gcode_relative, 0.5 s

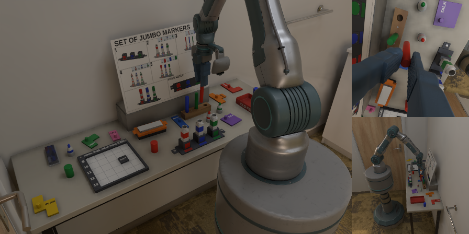R 500 -241 183, 1 -1 -100, -98 21 -1, 14. Base. Camera -233 610 784, 60 -56 -57, -70 -72 -2

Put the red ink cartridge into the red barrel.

G91 G1 X-46.1 Y100.9 Z30.0 A0.0 B0.7 C-0.1 S10.3
